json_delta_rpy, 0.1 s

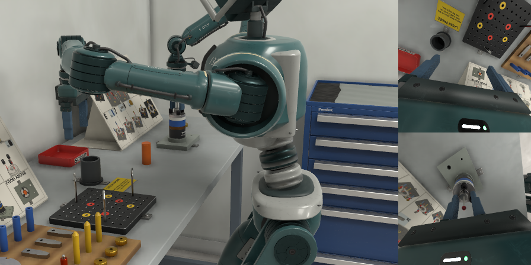R 287 -453 141, -1 0 -100, -89 45 1, 28. L 483 21 188, 0 0 -100, 0 100 0, 110. Base. Camera 28 1324 570, 10 -95 -28, -99 -10 1

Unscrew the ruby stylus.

{"right": {"grip": 0.00}}
